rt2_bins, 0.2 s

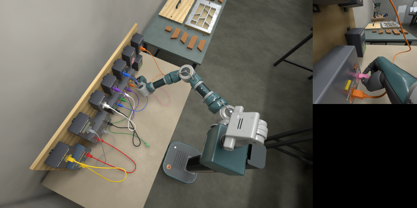R 699 -343 89, 65 -9 -76, -14 -99 0, 0, tips 13 41 122, 15 62 126, 6 45 63, -10 43 56, -22 41 51. Base. Camera 378 266 1211, 7 -40 -91, -92 -37 9

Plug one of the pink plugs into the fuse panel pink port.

0 128 128 128 128 128 128 255 128 127 129 129 127 127 128 128 128 128 128 128 128 128 128 128 128 128
